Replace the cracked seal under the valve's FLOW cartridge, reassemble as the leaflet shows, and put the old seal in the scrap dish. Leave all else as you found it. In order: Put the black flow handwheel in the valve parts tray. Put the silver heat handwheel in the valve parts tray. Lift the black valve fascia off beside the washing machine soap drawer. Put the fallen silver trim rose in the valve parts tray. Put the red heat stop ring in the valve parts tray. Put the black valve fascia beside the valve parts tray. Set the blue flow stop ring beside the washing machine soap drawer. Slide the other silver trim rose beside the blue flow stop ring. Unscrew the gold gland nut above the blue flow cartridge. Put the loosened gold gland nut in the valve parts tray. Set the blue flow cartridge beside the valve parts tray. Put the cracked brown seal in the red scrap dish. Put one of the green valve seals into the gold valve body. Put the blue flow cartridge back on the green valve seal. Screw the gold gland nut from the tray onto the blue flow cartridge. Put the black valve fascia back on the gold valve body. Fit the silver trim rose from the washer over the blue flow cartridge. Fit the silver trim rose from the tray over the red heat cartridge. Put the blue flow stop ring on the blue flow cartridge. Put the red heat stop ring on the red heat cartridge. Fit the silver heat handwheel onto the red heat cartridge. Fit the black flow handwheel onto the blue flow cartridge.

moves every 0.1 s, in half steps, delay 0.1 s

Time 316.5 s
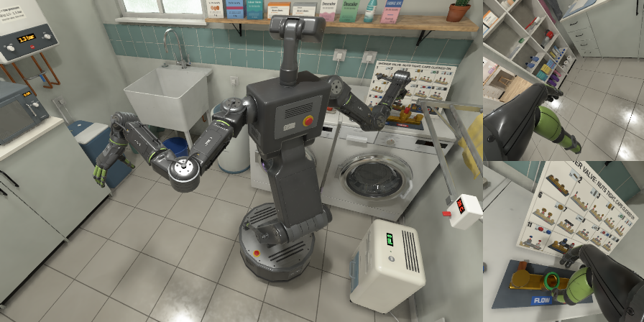C544 R709682558500600500567500575049t515514624i524578625m506579625r490540566l479539559e649667487 L372656401500600500579500561096t515512623i521394624m504394625r487393622l472396602e450628370

R454464565t500499500i499500500m500500501r499500500
R442484579t500505500i500497500m500497500r500500499e506484533
R439496585t500499500i500499500m500499500r500500501e506484535
R437498585t500500499e503484541
R437498585t500499500i500501500e502482545
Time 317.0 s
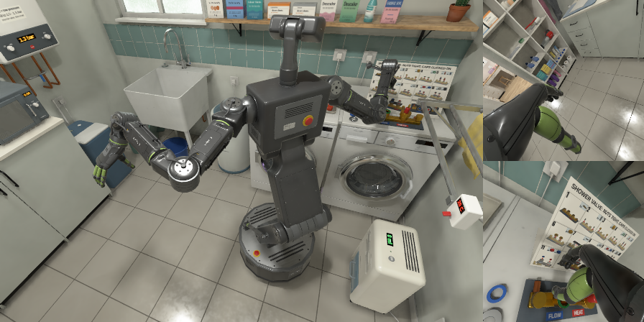C544 R696674575500600500567500574044t515517624i524576625m506577625r490540566l479539559e652662495 L372656401500600500579500561096t515512623i521394624m504394625r487393622l472396602e450628370

R435498585e502478547
R437502583e500476548
R435504585e499470552
R435506587e497466554
R435506587502498500500e495460558
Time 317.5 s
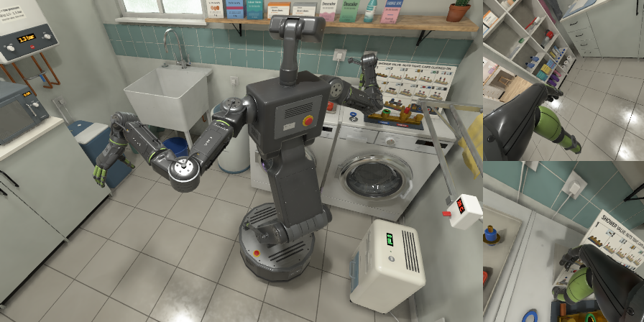C544 R679675597500600499567500574046t515516624i524577625m506577625r490540567l479539559e652655509 L372656401500600500579500561096t515512623i521394624m504394625r487393622l472396602e450628370

R435504583
R438504577
R442504575
R442504575502498500500
R440506577
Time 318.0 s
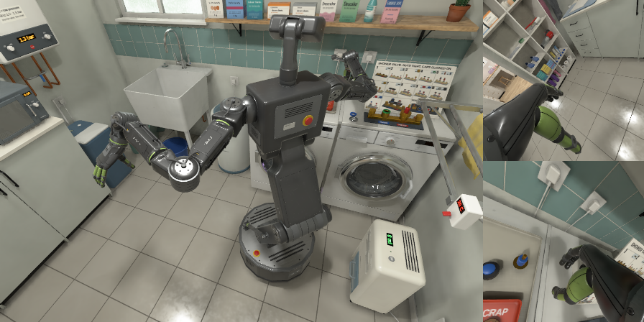C544 R663677619500600499567500574046t515516624i524577625m506577625r490540567l479539559e647647526 L372656401500600500579500561096t515512623i521394624m504394625r487393622l472396602e450628370

R438510577
R450518562
R471528535
R489528511
R498514500
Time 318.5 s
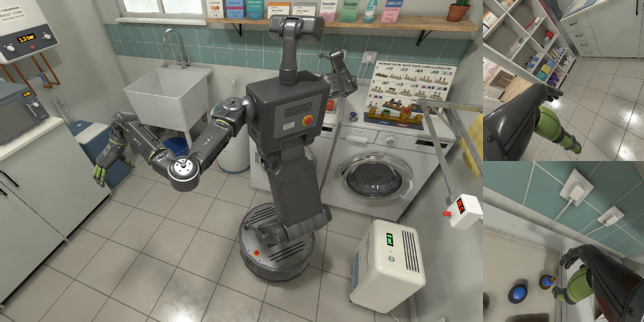C544 R651683635500600499567501574046t515516624i524577625m506577625r490540567l479539559e631649542 L371656402500600500579500561096t515512623i521394624m504394625r487393622l472396602e450628370

hold
hold
hold
R502516498
R506536497
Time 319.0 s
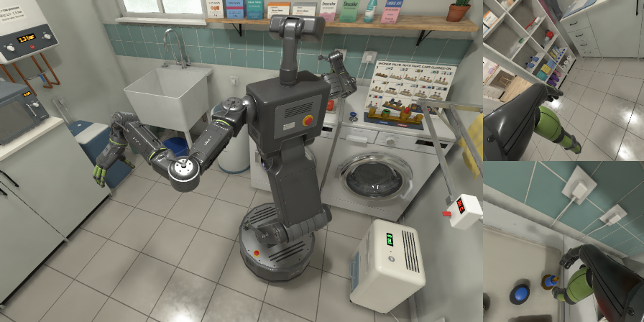C544 R650685635500600500567500574046t515516624i524577625m506577625r490540567l479539559e631650542 L372656401500600500579500561096t515512623i521394624m504394625r487393622l472396602e450628370

R504548497
R502550498
R500544500
R498536500
R498518500
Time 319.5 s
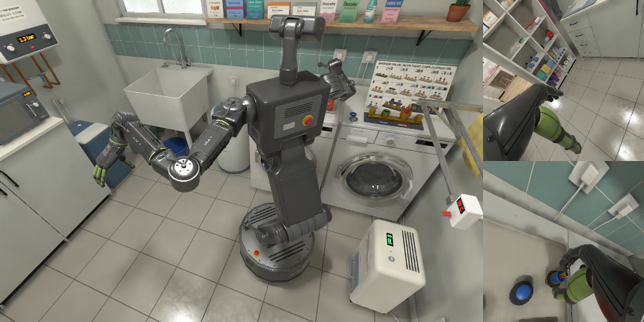C544 R651697635500600500567500574046t515516624i524577625m506577625r490540567l479539559e630654540 L372656401500600500579500561096t515512623i521394624m504394625r487393622l472396602e450628370

R500504500
hold
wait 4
R500498498
hold
hold
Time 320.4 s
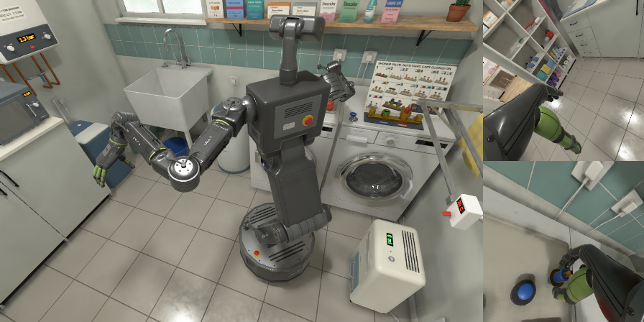C544 R651699634500600500567500574046t515516624i524577625m506577625r490540567l479539559e630654540 L372656401500600500579500561096t515512623i521394624m504394625r487393622l472396602e450628370

hold
R500500500t500512500i500489500m500488500
R500502500i500488500
R500502500t500512500i500488500m500487500
R500502500t500511500i500489500m500489500
Rt500504500i500495500m500494500
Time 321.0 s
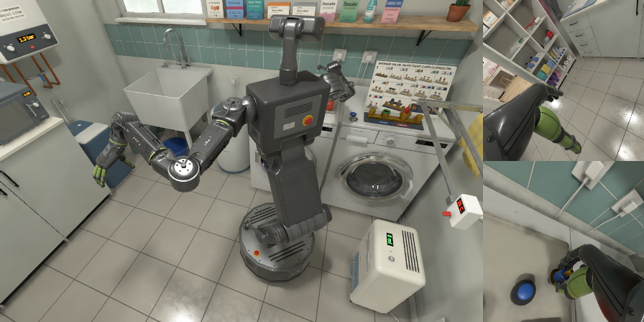C544 R651700634500600500567500574020t515529625i524564625m506564626r490540567l479539559e630655540 L372656401500600500579500561096t515512623i521394624m504394625r487393622l472396602e450628370

Rt500501499i500499500m500498499
Rt501507498i499498499m500497498r500500499
Rt501512496i499496498m500495497r500500497l501501498
Rt501514496i499495498m499494497
Rt501513496r500500497l501500497
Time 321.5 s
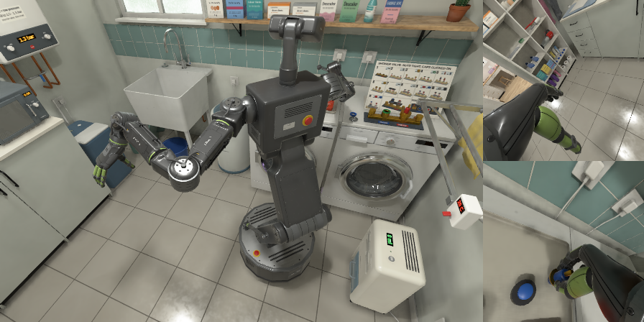C544 R651700634500600500567500574017t515530624i524562625m507562625r490540565l479539558e629655540 L372656401500600500579500561096t515512623i521394624m504394625r487393622l472396602e450628370

R500492500t501512497r500500497l500500498
R500478498m500494498r500500497l500500498
R505458495t501511497r500500497l500500498
R509444489
R522438472r500501497l500501498
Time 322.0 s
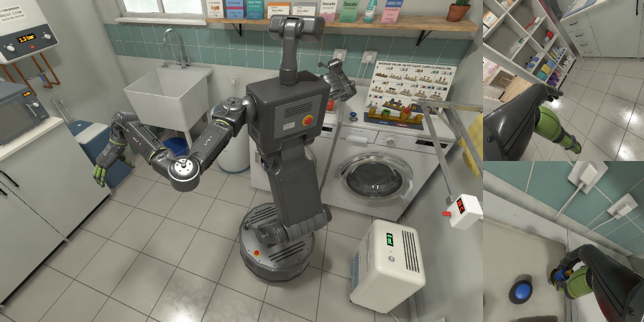C544 R652694634500600500567500574017t515530624i524562625m506562626r490540560l479540554e631654540 L372656402500600500579500561096t515512623i521394624m504394625r487393622l472396602e450628370

R538436450
R553444434
R560454425r500501498l500501498
R560462423e557484433
R558464425498502502500e540498437
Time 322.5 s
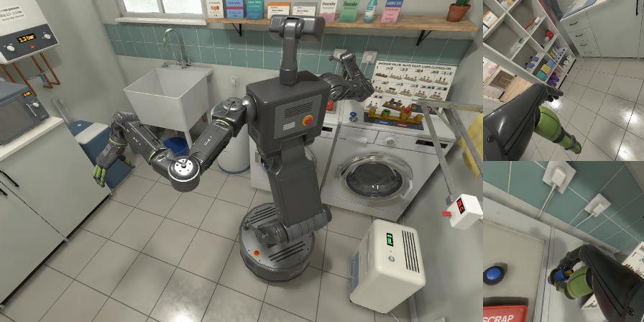C544 R664678618501600501567499574017t515530624i524562625m506562626r490541557l478541552e646648527 L372656401500600500579500561096t515512623i521394624m504394625r487393622l472396602e450628370

R558466423t500511497r499501499e528512441
R560464423e517522446
R562464421
R563468419
R561476419
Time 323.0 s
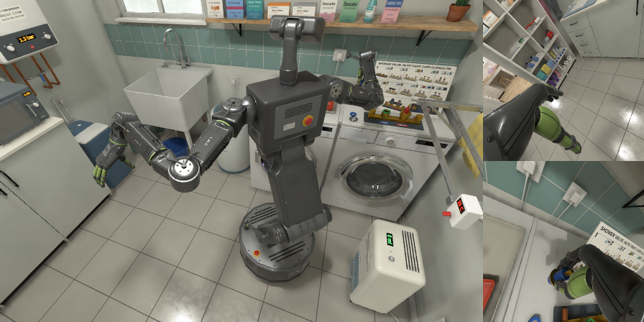C544 R679669598500600501567500575017t515530624i524562625m506562626r490542556l478541551e653652511 L372656401500600500579500561096t515512623i521394624m504394625r487393622l472396602e450628370

R561482419
R561488419
R563494417
R563500417
R561504419
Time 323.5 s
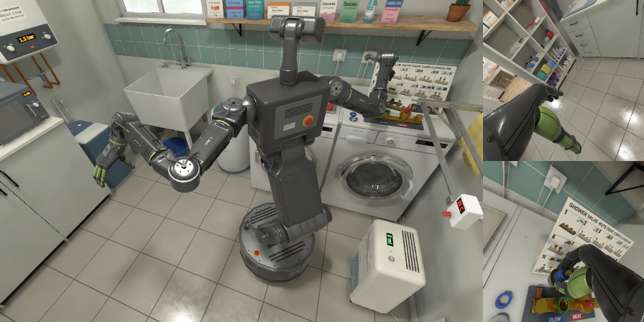C544 R696665575500600501566500575017t515530624i524562625m506562626r490542556l478541551e653659501 L372656401500600500579500561096t515512623i521394624m504394625r487393622l472396602e450628370

R556514424
R549532434
R535542450
R515542476
R502532496
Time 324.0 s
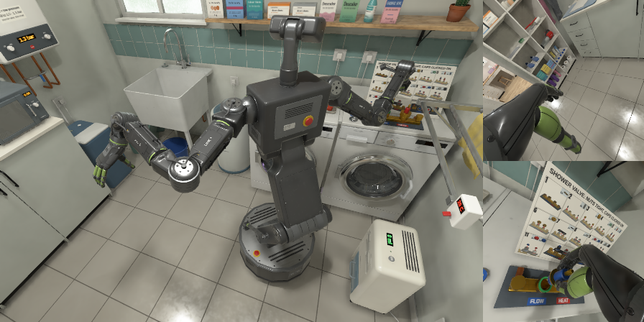C544 R709672558500600500566500575017t515530624i524562625m506562626r490542556l478541551e651664492 L372656401500600500579500561096t515512623i521394624m504394625r487393622l472396602e450628370

R498516502
hold
hold
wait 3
R498498504
hold
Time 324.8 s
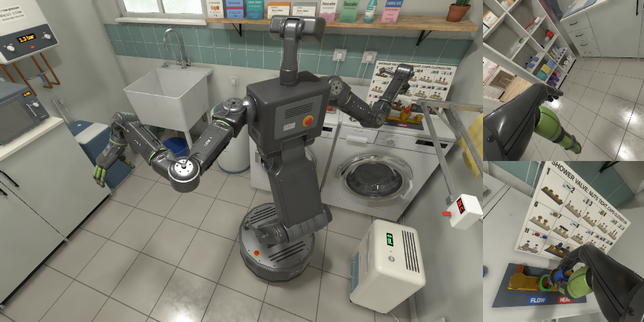C544 R709676557500600500567500575017t515530624i524562625m506562626r490542556l478541551e650666491 L372656401500600500579500561096t515512623i521394624m504394625r487393622l472396602e450628370

hold
hold
R500514500502502498500
R498530498
R498536498
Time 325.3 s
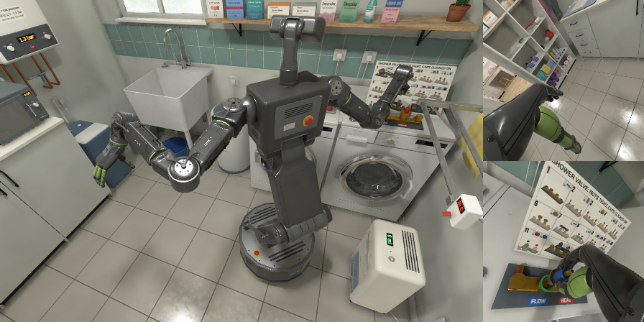C544 R709678557501600501567499574017t515530624i524562625m506562626r490542556l478541551e649667490 L372656401500600500579500561096t515512623i521394624m504394625r487393622l472396602e450628370

R498530502
R498518502
hold
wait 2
R498500502
R498502502
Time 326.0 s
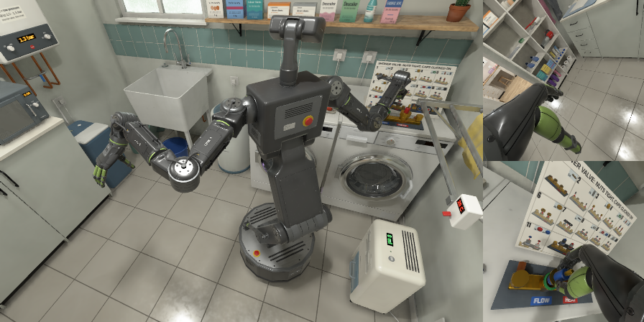C544 R709683557501600501567499574017t515530624i524562625m506562626r490542556l478541551e647670489 L372656401500600500579500561096t515512623i521394624m504394625r487393622l472396602e450628370

R500506502e501500492
R500508502
R498510502
R498510502
R500510502
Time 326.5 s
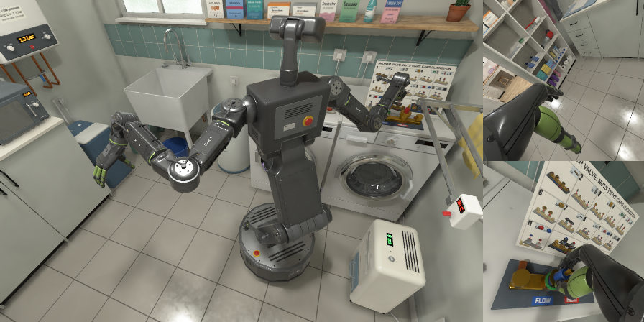C544 R709686557501600501567499574017t515530624i524562625m506562626r490542556l478541551e647670488 L372656401500600500579500561096t515512623i521394624m504394625r487393622l472396602e450628370

R500510502
R498510502
R498508502
R498508504
R500510504500498500500
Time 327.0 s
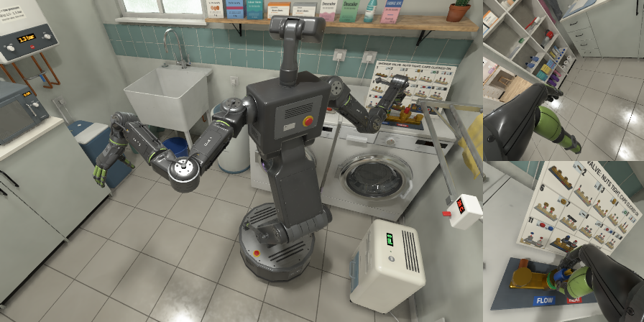C544 R709689557501600501567499574017t515530624i524562625m506562626r490542556l478541551e646672487 L372656401500600500579500561096t515512623i521394624m504394625r487393622l472396602e450628370

R500512502
R498510502
R500498502
R500496504
hold
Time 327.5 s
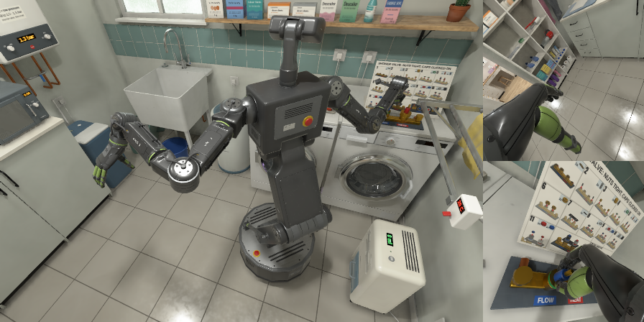C544 R709690557501600501567499575017t514530624i524561625m506561625r490542556l478541551e646672487 L372656401500600500579500561096t515512623i521394624m504394625r487393622l472396602e449628370

hold
hold
Rt502512497i499495499r500501500
Rt502509498i499496499m500495498
Rt501504499i500498499m500498499
Rt500499500i500501500m500501500r500499500
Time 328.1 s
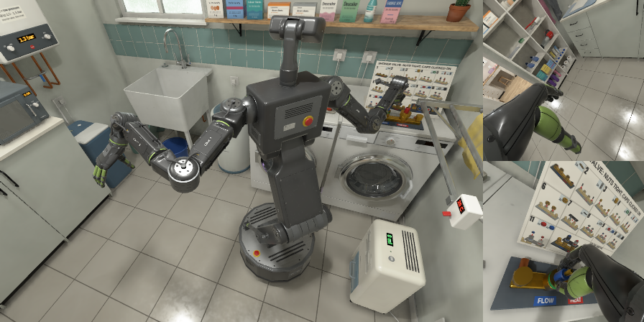C544 R709690557501600501567499575017t514529624i523561625m506561625r490543556l478541551e646672487 L372656401500600500579500561096t515512623i521394624m504394625r487393622l472396602e450628370

R500496502t500497500i500503500m500503500
R500492502t500496500i500505500m500505500
R498476502t500485500i500515500m500517500r500500503l501498502
R498456502t501476500i500525501m500525500r500499504l501498505
R491438509t501481500i500520500l500498505
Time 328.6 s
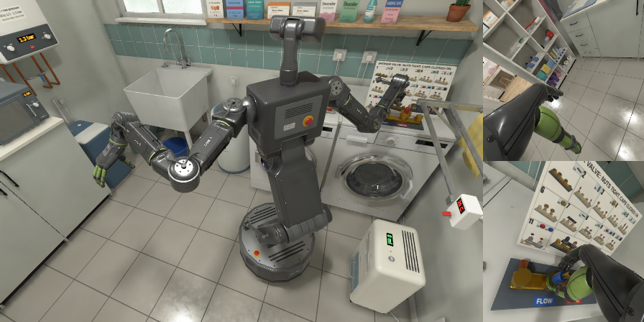C544 R709687557501600501567499575040t514518625i524573625m506574626r490542558l479540552e646671488 L372656401500600500579500561096t515512623i521394624m504394625r487393622l472396602e450628370

R477432519t501491499r500499506
R449450540l500500502
R424476557500498500500i500501500r500500504l501500502
R413490568r500500502
R413496570500498500500l501500502
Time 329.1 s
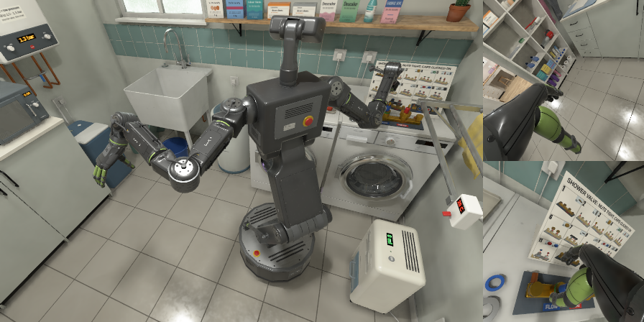C544 R696675567501600501566498575069t515505624i524589625m506589625r490540565l479539558e648668492 L372656401500600500579500561096t515512623i521394624m504394625r487393622l472396602e450628370

R413500570e497498526
R413506566500496502500l500500501
R411510567
R411514569
R411518567500498500500
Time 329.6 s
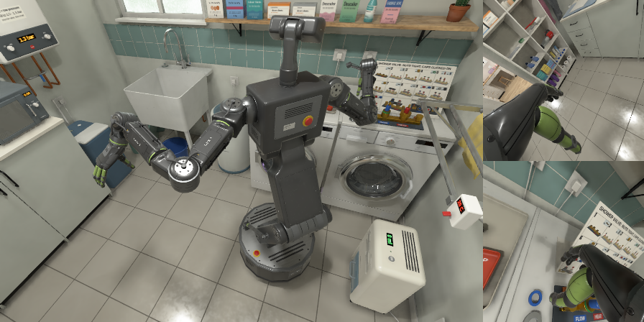C544 R672676585501600501565499576070t515505624i524589625m506589625r490540566l479539559e646668500 L372656401500600500579500561096t515512623i521394624m504394625r487393622l472396602e450628370

R413520568500496500500
R413522568500496502500e488492545
R413522566
R413522566502496500500
R411522567502496500500
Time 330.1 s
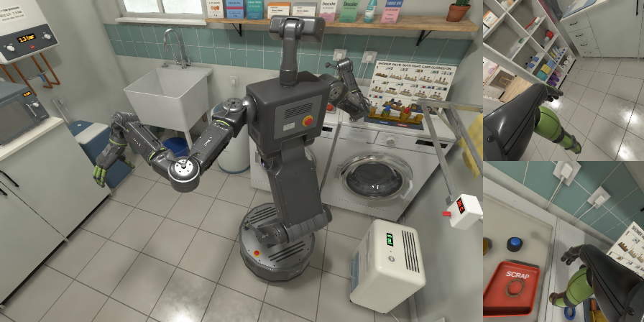C544 R646683605501600500563499578070t515505624i524589625m506589625r490540566l479539559e641667516 L372656401500600500579500561096t515512623i521394624m504394625r487393622l472396602e450628370

R411522565
R411522565500496502500
R411522565
R413522566502498500500
R416526562502496500500
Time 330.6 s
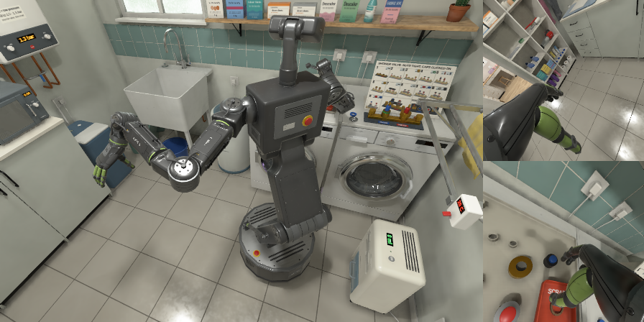C544 R625690621500600499561500579070t515505624i524589625m506589625r490540566l479539559e629667530 L372656401500600500579500561096t515512623i521394624m504394625r487393622l472396602e450628370

R424530557
R451536536
R480538516
R496526503
R502508498
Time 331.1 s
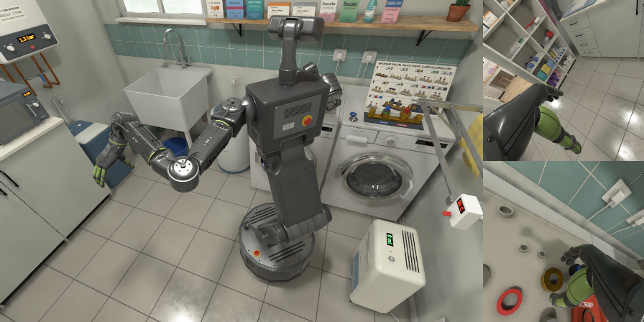C544 R611699631500600499560500580070t515505624i524589625m506589625r490540566l479539559e615668540 L371656402500600500579500561096t515512623i521394624m504394625r487393622l472396602e450628370

hold
hold
hold
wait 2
R504500499
hold
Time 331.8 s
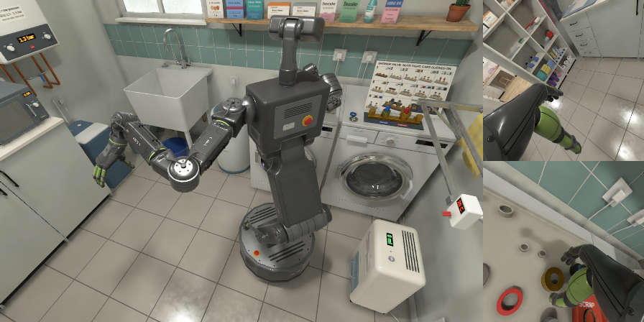C544 R611700631500600500560500580070t515505624i524589625m506589625r490540566l479539559e615669539 L371656401500600500579500561096t515512623i521394624m504394625r487393622l472396602e450628370

hold
R502498500
hold
R502506500
R500522502
R500534502
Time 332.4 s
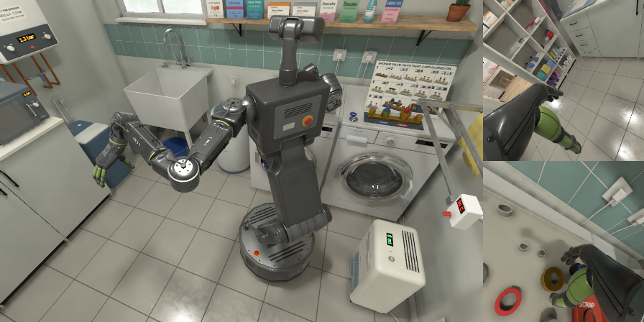C544 R612701631500600500560500580070t515505624i524589625m506589625r490540566l479539559e615669539 L371656401500600500579500561096t515512623i521394624m504394625r487393622l472396602e450628370

R500536502
R500528500
hold
hold
hold
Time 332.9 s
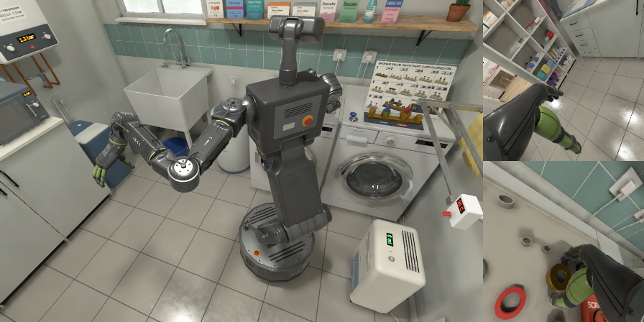C544 R611708631500600500560500580070t515505624i524589625m506589625r490540566l479539559e614671538 L371656401500600500579500561096t515512623i521394624m504394625r487393622l472396602e450628370

R502500500t500513501i500490500m500489500
Rt500514501i500488500m500488500
R500502500t500512500i500489500m500488500
R500502500t500496500i500488500m500488500
Rt500507499i499496500m500496499r500500499l500500499
Rt501521496i499494498m500494497r500500497l501501498
